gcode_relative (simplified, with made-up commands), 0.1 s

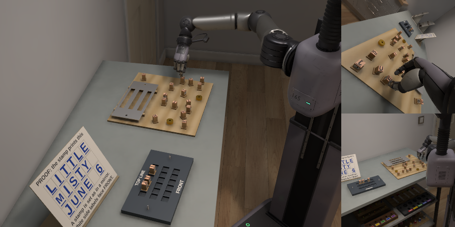R 137 -553 61, 0 0 -100, 86 51 0, 11, tips 12 23 104, 13 56 105, 6 36 62, -8 34 55. Base. Camera 1098 513 935, -51 -61 -61, -77 64 0

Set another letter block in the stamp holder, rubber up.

G91 G1 X-0.1 Y-0.2 Z-2.4 A0.0 B0.0 C0.0 S10.9
